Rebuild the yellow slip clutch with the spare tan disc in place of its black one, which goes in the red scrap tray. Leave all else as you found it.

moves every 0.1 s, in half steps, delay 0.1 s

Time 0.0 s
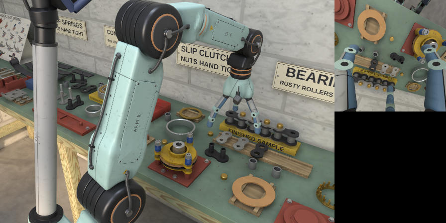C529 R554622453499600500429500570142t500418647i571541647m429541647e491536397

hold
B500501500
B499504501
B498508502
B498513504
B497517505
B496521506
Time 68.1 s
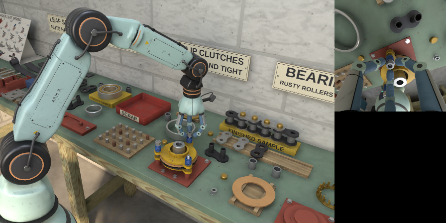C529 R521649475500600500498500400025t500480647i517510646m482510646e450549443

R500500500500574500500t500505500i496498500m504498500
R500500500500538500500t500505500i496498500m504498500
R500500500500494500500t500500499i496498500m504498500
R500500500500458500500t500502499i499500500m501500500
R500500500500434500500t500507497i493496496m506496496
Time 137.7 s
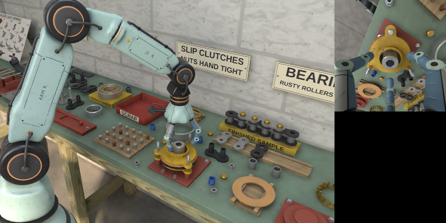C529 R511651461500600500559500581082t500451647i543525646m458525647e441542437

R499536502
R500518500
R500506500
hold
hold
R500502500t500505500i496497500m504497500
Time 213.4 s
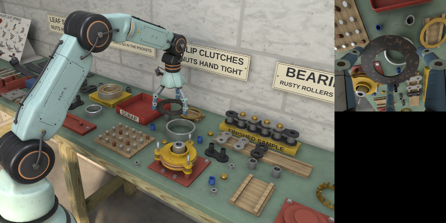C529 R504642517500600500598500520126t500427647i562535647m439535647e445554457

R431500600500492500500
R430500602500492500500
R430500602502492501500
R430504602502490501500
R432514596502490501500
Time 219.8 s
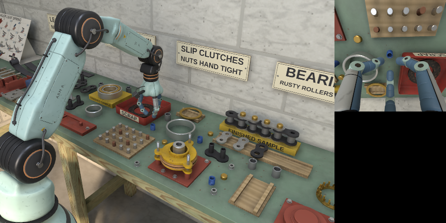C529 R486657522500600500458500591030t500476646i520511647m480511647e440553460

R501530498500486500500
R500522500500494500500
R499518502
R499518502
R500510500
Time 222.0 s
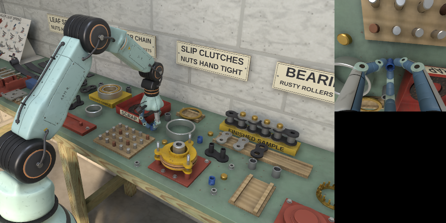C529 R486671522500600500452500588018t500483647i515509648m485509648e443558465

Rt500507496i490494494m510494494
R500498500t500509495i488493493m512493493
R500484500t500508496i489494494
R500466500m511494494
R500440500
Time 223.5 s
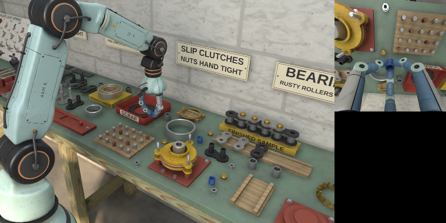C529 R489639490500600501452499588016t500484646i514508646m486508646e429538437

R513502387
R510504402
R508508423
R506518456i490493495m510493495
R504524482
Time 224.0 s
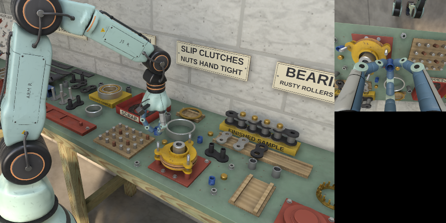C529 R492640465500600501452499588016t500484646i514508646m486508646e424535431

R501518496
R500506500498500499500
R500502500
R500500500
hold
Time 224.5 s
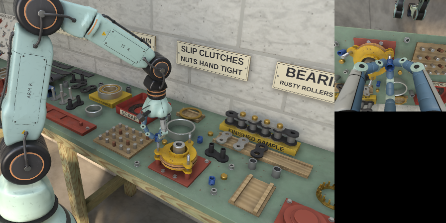C529 R493644463500600500452500588016t500483646i514508646m486508646e425535432

R500500500
R498504499
R498510499
R500518500
R500532500
R500542500
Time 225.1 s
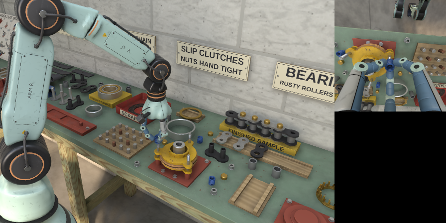C529 R492647463500600500452500588016t500483646i514508646m486508646e427536433

R500536500
R500528500
R500514500
R500504500
hold
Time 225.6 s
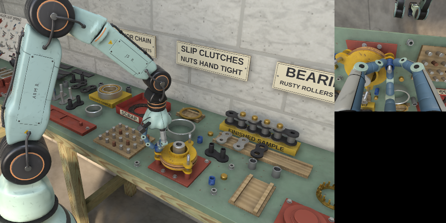C529 R492654463500600500452500588016t500483646i514508646m486508646e430537434

hold
R500500500t500504498i495497497m505497497
Rt500501500i499500500m501500500
Rt500498500i502501500m498501500
R500496500t500496500i504502500m497502500
R500482500t500494500i506503500m495503500
R502464501500498500500i505503500
R505448504500494500500t500498500i503502500
R515444513500490500500
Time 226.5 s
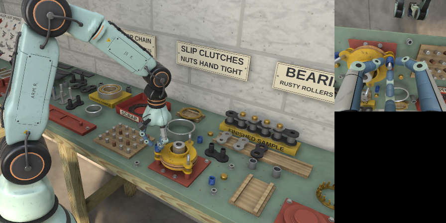C529 R493650463500600500452500588029t500477646i519511647m481511647e428537433

R541462536500486500500
R567486559500482500500
R588498574500478500500
R595500578500476500500
R596500581500476500500
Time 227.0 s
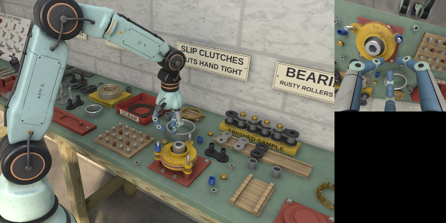C529 R506642475500600500439500579031t500477646i521512647m479511647e436541438

R595504583501476498500
R589522577501474498500
R579544567503470499500
R554576547503472499500
R528594524501476498500
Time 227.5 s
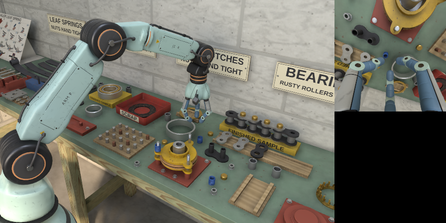C529 R532649497499600500420500560031t500477646i521512647m479511647e461563454

R510580507501484498500
R502550501
R500524500
R500508500
hold
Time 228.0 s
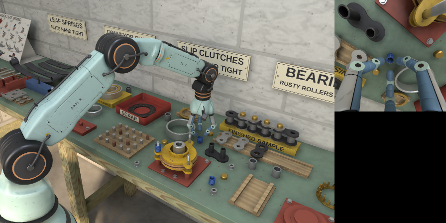C529 R534664499500600500415500552031t500477646i521512647m479511647e465569457

hold
R501516498
R501532496
R501534496
R501526498
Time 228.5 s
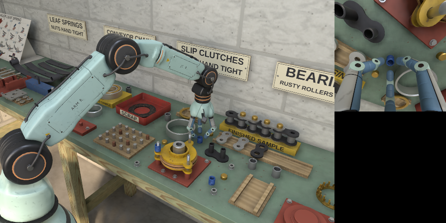C529 R534667499500600500415500552031t500477646i521512647m479511647e466570457

R500514500
hold
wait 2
Rt500505500i496498500m505498500
hold
Rt500505500i496498500m505497500
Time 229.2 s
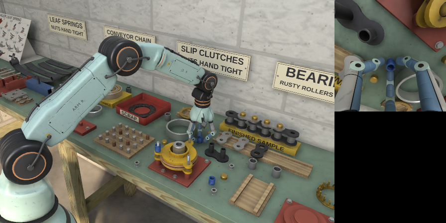C529 R534671498500600500415500552029t500478646i520511647m480511647e466571458

Rt500505500i495497500m505497500
Rt500504500m505497500
Rt500501500i499500500m502499499
Rt500503498i495497497m506497497
Rt500506497i491495495m510494495
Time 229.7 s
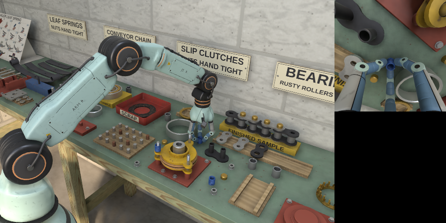C529 R534671498500600500415500552019t500483647i516509647m485509648e466571458

Rt500509496i488493494m512493494
Ri489494494
R500490500
R500474500
R498446499500502500500
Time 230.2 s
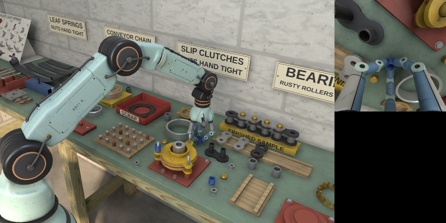C529 R534670498500600500415500552016t500484646i515508646m486508647e466571458

R498416499500506500500
R495398494500512500500
R490390484500518500500
R477408459500520500500
R460442428500520500500
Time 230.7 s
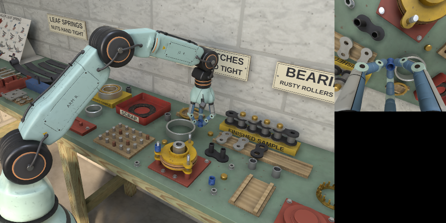C529 R533648497501600500419501559016t500484646i515508646m486508647e460562453

R450474413499518502500
R451494415499514502500
R464512436499512502500
R481524469499508502500
R495524490
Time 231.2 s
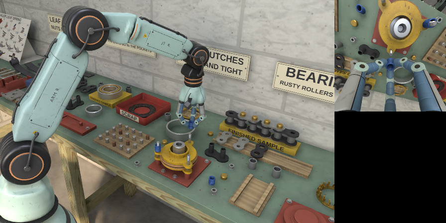C529 R521641476500600501430500572016t500484646i515508646m486508647e447547442

hold
R500504500498500499500
hold
Ri491494495m510493494
hold
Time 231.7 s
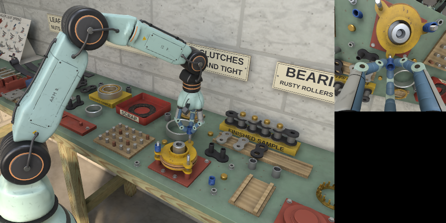C529 R521644475500600500431501572016t500484646i515508646m486508647e448547442

R501500503
R501506503
R501514503
R500524500
R500536500
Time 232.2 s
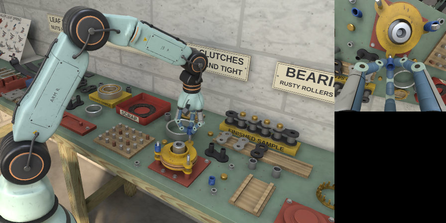C529 R521646476500600499431501572016t500484646i515508646m486507647e449548443

R500540500
R500534500
R500522500
hold
hold
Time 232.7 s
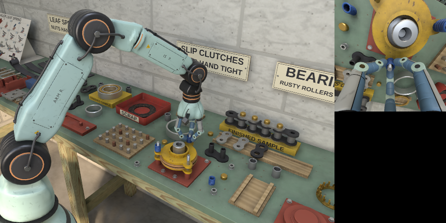C529 R521654476500600500431501572016t500484646i515508646m487507647e451550444

hold
R500500500t500506497i493496497m507495496
Rt500502499i497499499m503498499
Rt500499500i501500500m499500500
R500496500t500497500i503501500m497502500
R500482500t500495500i504502500m496502500
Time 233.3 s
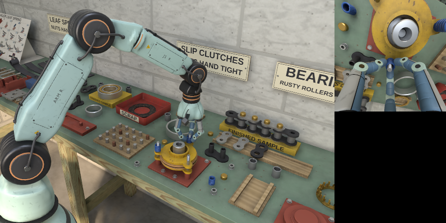C529 R521654476500600500431501572019t500482647i516509647m485508647e451550444

R501466498t500494500i505503500m494504500
R504450493500498500500t500496500i503502500m496503500
R508442482500496500500
R520462452500492500500i500501500
R533486422500490500500
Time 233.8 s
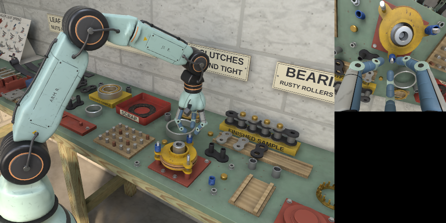C529 R523643473501600500429501571031t500476646i521511647m480512647e448547442

R544498401500488500500
R549504394500486500500
R546522395500486500500
R540546408498484499500
R527574441498484499500
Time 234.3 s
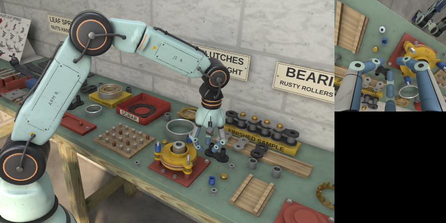C529 R536647443500600501420500560031t500476646i520512647m480512647e456549433

R514592471498488499500
R506580489498492499500
R501550498
R497524501
hold
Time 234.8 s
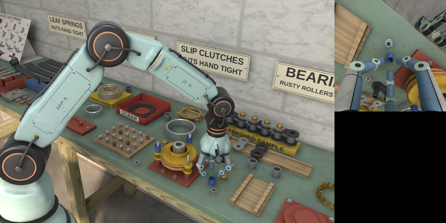C529 R538664439500600500416500554031t500476646i520512647m480512647e464555433

hold
hold
R503516499
R503530497
R503534499
R500526500
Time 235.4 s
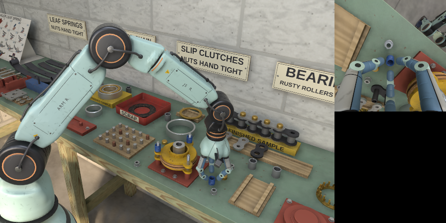C529 R538668439500600500416500554031t500476646i520512647m480512647e466557433

R498514499
hold
hold
hold
Rt500505500i496498500m505497500
hold
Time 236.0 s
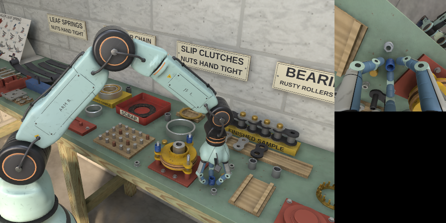C529 R538671439500600500416500554029t500477646i520511647m481511647e467558433

Rt500505500i496497500m505497500
Rt500505500i496497500m505497500
Rt500505500i496497500m505497500
Rt500499500i495498500m501499499
Rt500503498i496498498m505497497
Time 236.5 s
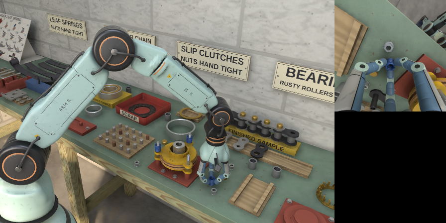C529 R538671439500600500416500554018t500483647i515509648m485509648e466558433

Rt500507496i492496495m509494494
Rm509495496
hold
R500492500i494496497
R500476500t500506498
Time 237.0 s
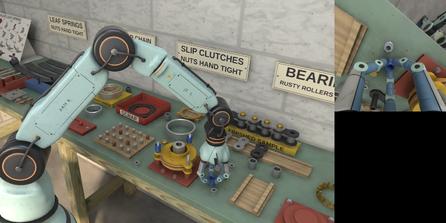C529 R538670439500600500416500554017t500483646i514508646m486508647e466557433

R500452500500502500500
R500426500500506500500
R496406501500510500500
R491394503500514500500
R470406509500518500500
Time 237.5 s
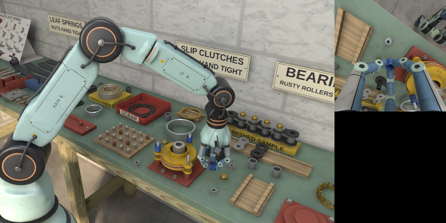C529 R537649439501600500420501560017t500483647i514508646m487508647e457550432

R440434517500518500500t500508497i492494496m509494495
R422462521502516501500t500509496i491494495m510493494
R422490521501514503500i491493495
R442510517499512502500
R472524508
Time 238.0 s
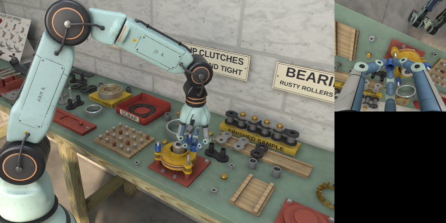C529 R520640444501600500429500571016t500483647i514508646m487508646e442541432

R491524503499502502500t500508497i492495496m508494496
Rt500506497i494496497m506494497
Rt500507497
hold
hold
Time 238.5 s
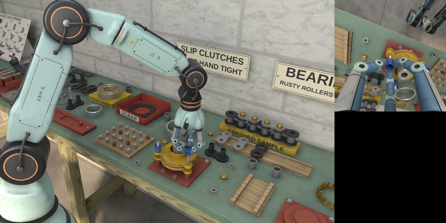C529 R518644445500600500431500572017t500483647i514508646m486508647e441541432

R502502501
R501504503
R499510502
R500518500
R500532500
R500542500
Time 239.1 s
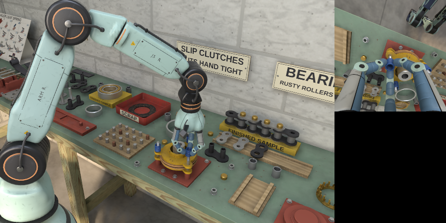C529 R518647445500600500431500572017t500483647i514508646m486508647e443542433

R500538500
R500528500i495495497
R500516500
R500504500
hold
